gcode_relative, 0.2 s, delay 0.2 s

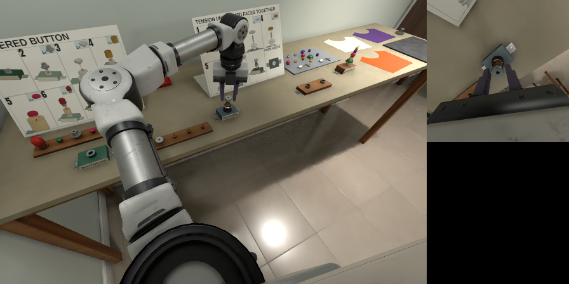R 768 -216 943, 0 0 -100, -30 -96 0, 33. Base. Camera 244 -20 1351, 62 -16 -77, -26 -97 0

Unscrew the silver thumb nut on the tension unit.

G91 G1 X0.0 Y0.0 Z0.0 A0.0 B-0.1 C-23.3 S32.3
